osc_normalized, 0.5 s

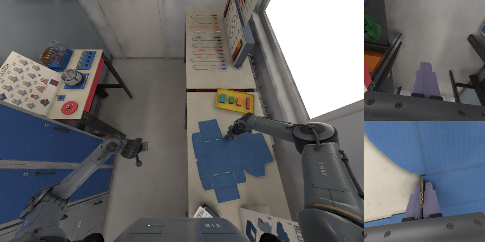R 443 -366 20, -5 -1 -100, -98 -17 5, 7. L 355 240 153, 28 0 -96, 0 100 0, 0. Base. Head 0 69. Camera 216 0 924, 36 0 -93, 0 -100 0

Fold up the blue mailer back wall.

[-0.001, -0.018, 0.000, 0.000, 0.000, 0.000, 1.00, 0.000, 0.000, 0.000, 0.000, 0.000, 0.000, 1.00, 0.006, 0.012, 0.000, 0.000, 0.000]
